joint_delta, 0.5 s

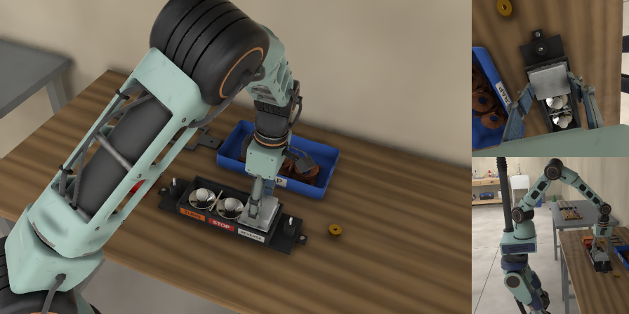R joints 42 38 30 104 -25 47 -88, 481 -156 929, -4 1 -100, -100 1 4, 73. Torso joints 397. Base. Camera -139 -317 1660, 69 25 -68, 38 -93 4

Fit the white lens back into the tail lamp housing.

R508491499524495458502489 B500500500
